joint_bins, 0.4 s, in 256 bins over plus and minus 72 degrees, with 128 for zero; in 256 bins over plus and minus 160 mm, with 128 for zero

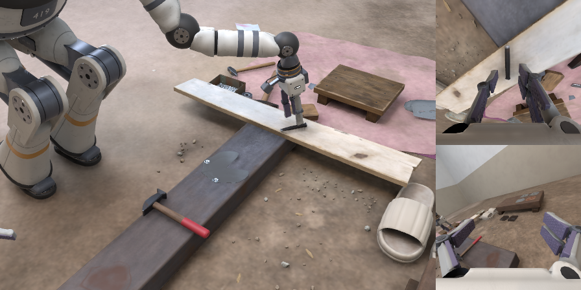R joints 116 67 23 77 78 -84 26, 456 -403 295, 84 54 -7, 48 -80 -35, 120. L joints 73 9 -144 62 -10 75 -162, 522 476 136, 15 16 -98, -81 59 -3, 40. Torso joints 28. Camera 988 -573 908, -45 64 -62, 81 58 0

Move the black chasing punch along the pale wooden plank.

128 128 128 128 128 128 128 255 128 128 128 128 127 127 127 86 128
